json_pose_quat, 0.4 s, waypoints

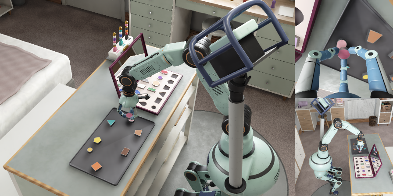R 461 69 58, 1 0 -100, -7 100 0, 28, tips 0 -22 146, 20 11 145, -19 11 145. Base. Camera -97 1076 1272, 30 -66 -69, -90 -44 2
{"arm": {"position": [0.461, 0.069, 0.058], "rotation": [0.005, -0.033, 0.999, 0.001], "gripper": 0.028, "thumb": [0.000, -0.022, 0.146], "index": [0.020, 0.011, 0.145], "middle": [-0.019, 0.011, 0.145]}, "base": [0.000, 0.000, 0.000]}

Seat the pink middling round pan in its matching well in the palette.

{"arm": {"position": [0.459, -0.083, 0.059], "rotation": [0.003, -0.005, 1.000, -0.002], "gripper": 0.013, "thumb": [0.000, -0.015, 0.143], "index": [0.010, 0.006, 0.141], "middle": [-0.009, 0.005, 0.141]}}
